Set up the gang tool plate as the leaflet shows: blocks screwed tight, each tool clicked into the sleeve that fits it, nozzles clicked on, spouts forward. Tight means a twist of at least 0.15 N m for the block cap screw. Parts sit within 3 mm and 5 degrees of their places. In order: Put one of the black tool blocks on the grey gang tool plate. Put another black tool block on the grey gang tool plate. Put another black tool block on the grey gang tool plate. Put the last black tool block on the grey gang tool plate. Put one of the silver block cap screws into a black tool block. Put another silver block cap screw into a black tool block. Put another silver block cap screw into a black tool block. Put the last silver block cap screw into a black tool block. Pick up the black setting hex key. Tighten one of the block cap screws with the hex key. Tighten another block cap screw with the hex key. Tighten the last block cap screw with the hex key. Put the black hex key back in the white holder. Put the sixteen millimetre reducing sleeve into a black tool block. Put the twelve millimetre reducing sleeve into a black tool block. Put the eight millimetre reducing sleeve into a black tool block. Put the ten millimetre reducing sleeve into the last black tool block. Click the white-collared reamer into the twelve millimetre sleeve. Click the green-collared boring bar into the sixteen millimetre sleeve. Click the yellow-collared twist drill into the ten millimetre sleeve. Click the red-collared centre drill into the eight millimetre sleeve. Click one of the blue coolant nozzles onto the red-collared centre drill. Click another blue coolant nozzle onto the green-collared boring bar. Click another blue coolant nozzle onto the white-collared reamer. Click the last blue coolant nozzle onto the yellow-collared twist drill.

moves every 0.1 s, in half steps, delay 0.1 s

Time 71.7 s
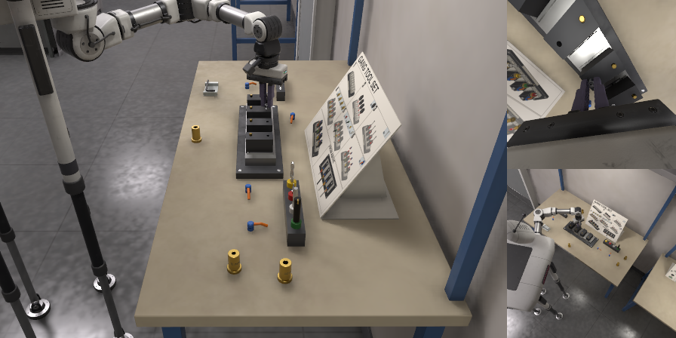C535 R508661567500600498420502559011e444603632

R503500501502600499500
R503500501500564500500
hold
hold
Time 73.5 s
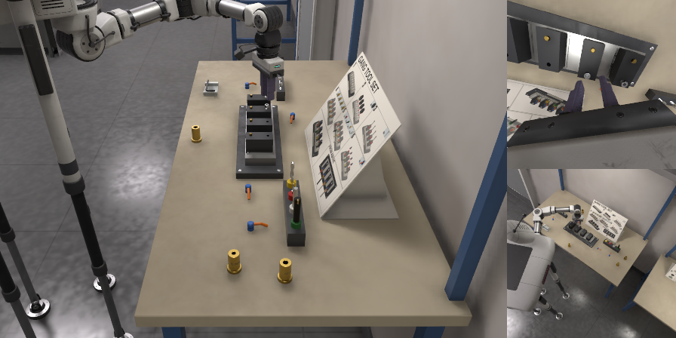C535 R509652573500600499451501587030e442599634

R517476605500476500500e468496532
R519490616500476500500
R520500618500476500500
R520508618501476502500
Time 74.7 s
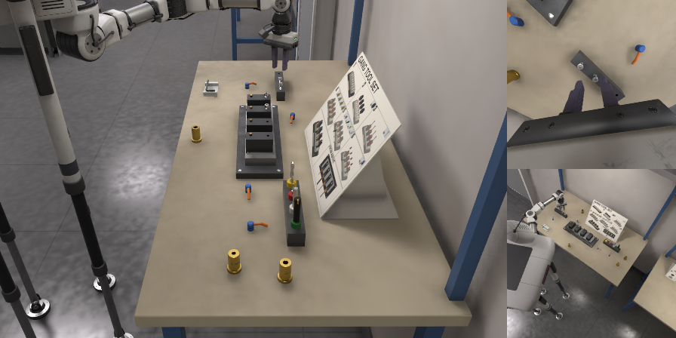C535 R521663640500600499414500552030e431606645

R504524510502494499500
R501512502
R500504500
R500500500
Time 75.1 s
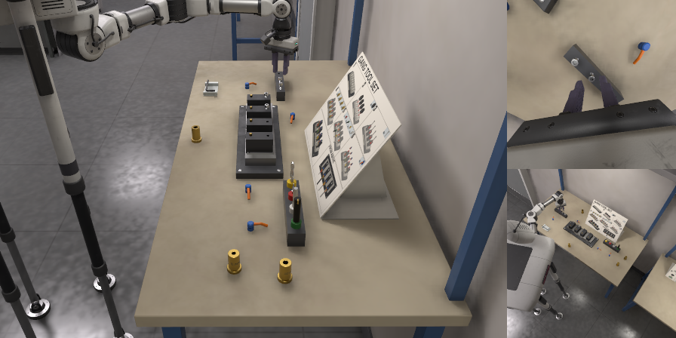C535 R522666641500600500413500549030e431608645

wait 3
R503512501
R503524501
R501526502
R501520502
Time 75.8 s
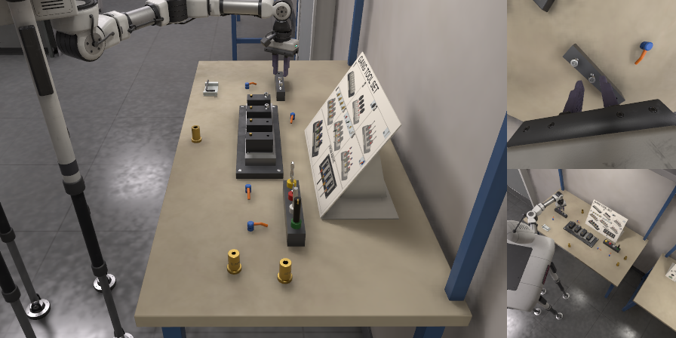C535 R522669641500600500413500549030e432610644

R500512500
hold
hold
R500500500500500500470
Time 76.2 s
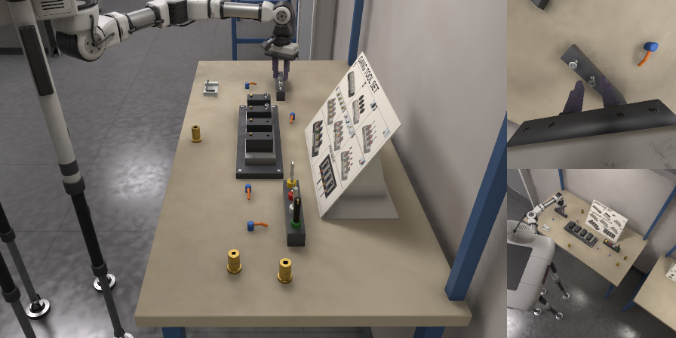C535 R522671641500600500413500549030e432611644

hold
hold
hold
hold
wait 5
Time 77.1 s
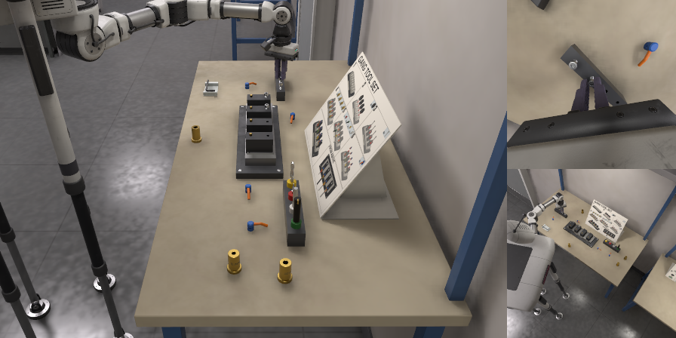C535 R522671641500600500413500549011e432611644

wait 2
R500486500
R500472500
R500462500
R500456500
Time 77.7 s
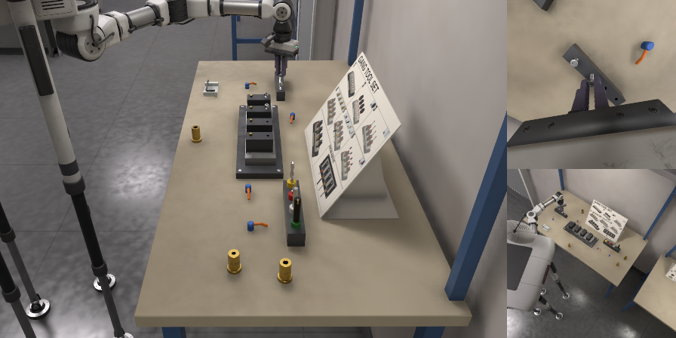C535 R522666641500600500413500549011e432608644

R500452500
R500452500
R498448494500496500500
R498444482500492500500
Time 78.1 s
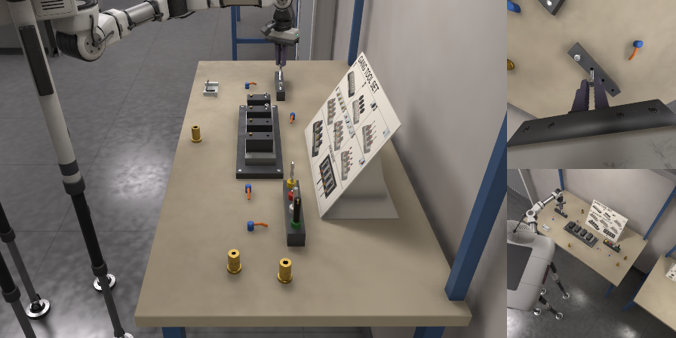C535 R522655641501600500412500548011e432603644

R492444450500488500500
R489446419500484500500
R486456400498482501500
R485468391498480501500
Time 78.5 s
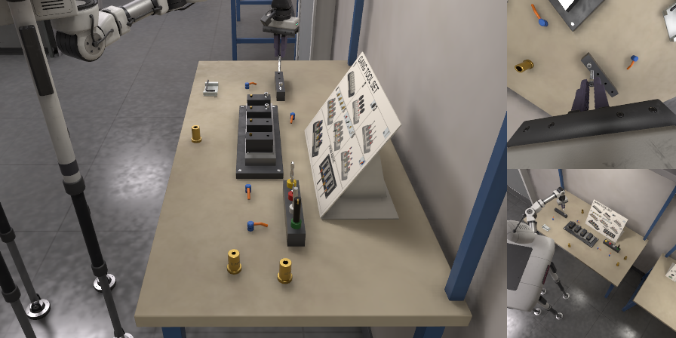C535 R520644625501600500408501538011e432596643

R485480386500480500500
R485484384500480500500
R485488384498480501500
R486492385498480501500
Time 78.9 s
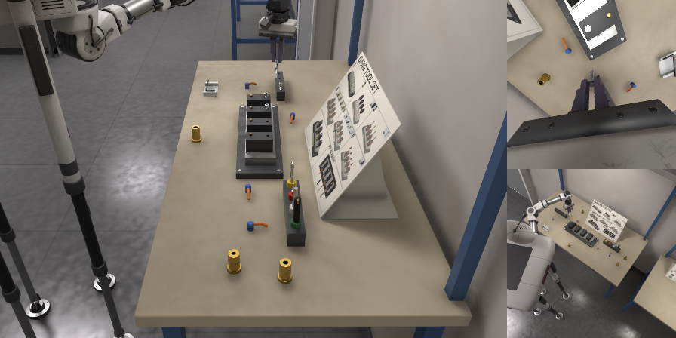C535 R516640600500600500403500523011e435592639

R486496385500480500500
R484498385500480500500
R484502385500480500500e535498461
R485506386499480498500e539502456
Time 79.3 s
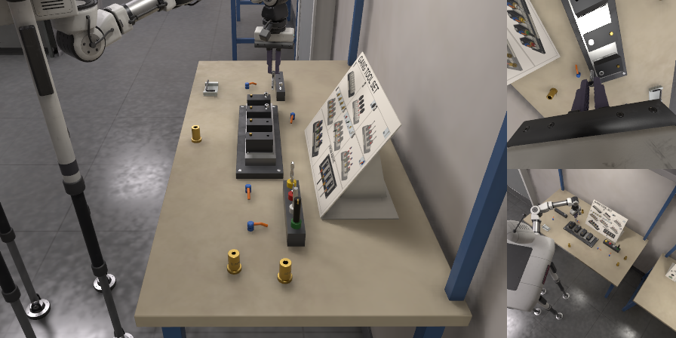C535 R512640575500600500400500508011e442591630

R487510390497482499500
R488512399498482501500
R490516417500484500500
R492518436500488500500
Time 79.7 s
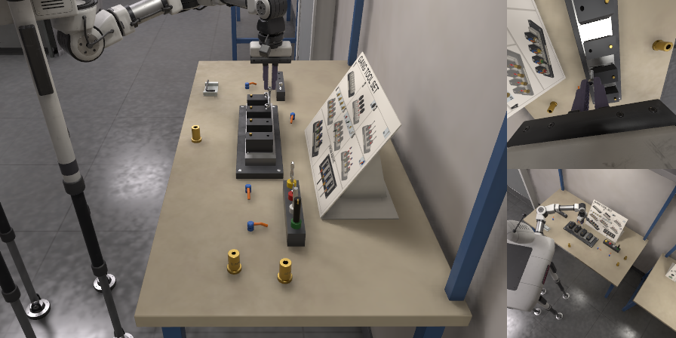C535 R509643553500600500400500494011e450591620

R494518461
R497516481500496500500
R499510491
hold
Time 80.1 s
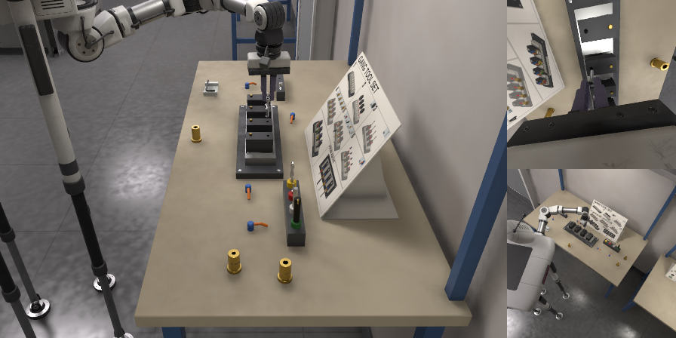C535 R509646547500600500400500491011e452592617

hold
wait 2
R500506500498500497500
R500510500
R498510501499500498500
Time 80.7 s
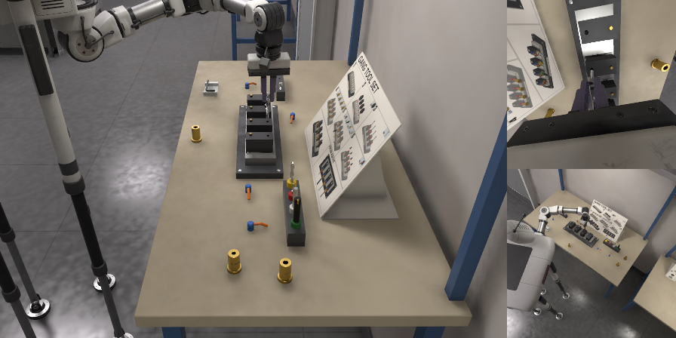C535 R509647547501600499400501491011e452593618

R500510500499500498500
R500510500
R500508500
R500508500
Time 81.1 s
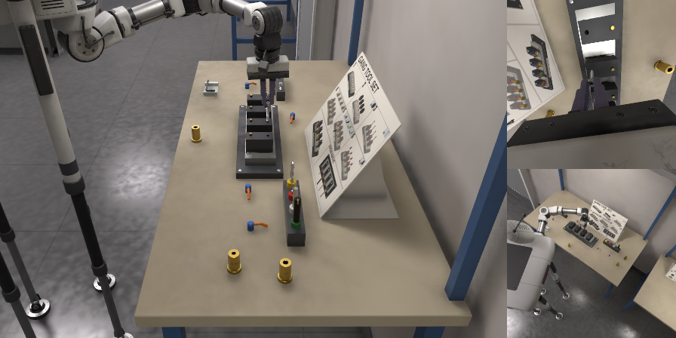C535 R509649547502600499400502491011e451593618

R500508500
hold
hold
hold
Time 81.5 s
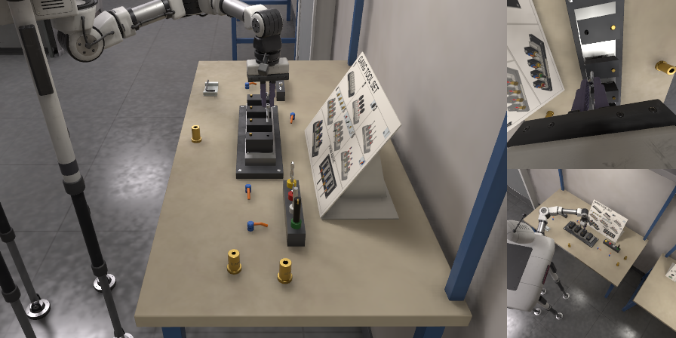C535 R509650547502600499400502491011e452594618

R500512500
R500528500
R500538500
R500538500
